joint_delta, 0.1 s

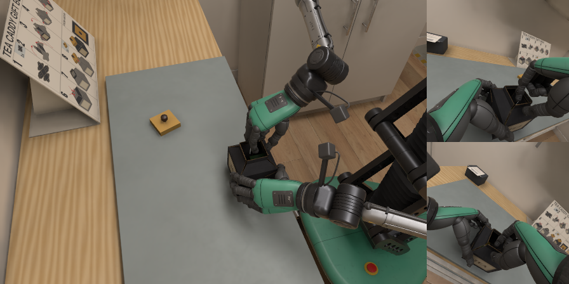R joints 72 28 -89 105 28 -78 83, 496 -2 118, 8 0 -100, 100 1 8, 5, tips 15 33 125, 15 62 126, 6 44 75, -10 40 66, -22 39 60. L joints 32 41 -53 93 68 -20 45, 517 33 74, -1 -82 -57, -100 1 0, 93, tips 16 9 124, 21 -99 125, 4 -97 126, -12 -98 122, -28 -93 108. Torso joints 313. Base. Camera 712 455 742, -14 -62 -77, -97 25 -2

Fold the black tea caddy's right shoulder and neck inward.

R500499500499501501499502t500498500i500501499m500500500r499500500l501499500 L501499497495505498497485t499484503i499509501m499509500r500501500l500500500
